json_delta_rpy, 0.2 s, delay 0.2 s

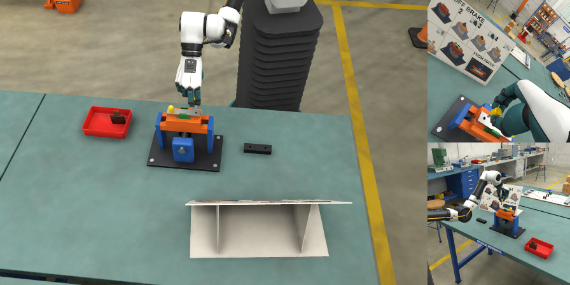R 621 -476 1119, 0 0 -100, 97 -25 0, 9, tips 16 36 124, 24 60 125, 6 60 125, -10 43 56, -22 41 51. Base. Camera 1425 -546 1946, -60 10 -79, 15 99 0

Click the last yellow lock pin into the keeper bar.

{"arm": {"position": {"x": -0.1, "y": 0.7, "z": -2.0}, "grip": 0.00}}
